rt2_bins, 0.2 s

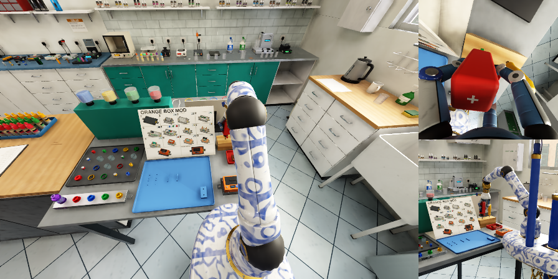R 606 -33 164, 7 -1 -100, -12 -99 1, 28, tips 0 -47 145, 12 2 147, 4 5 143. Base. Camera 20 144 717, 68 -6 -73, -9 -100 0

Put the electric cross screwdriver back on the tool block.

0 128 128 127 128 128 128 181 128 128 128 128 128 128 128 128 128 128 128 128
